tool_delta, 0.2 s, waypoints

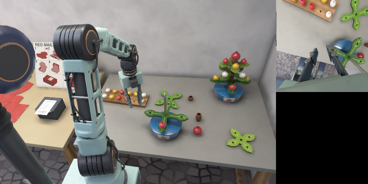R -88 721 780, 1 100 0, 94 -1 35, 37. Base. Camera 890, -6 64 76, 99 10 0

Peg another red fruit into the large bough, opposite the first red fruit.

R553491519500501496500 B500500500
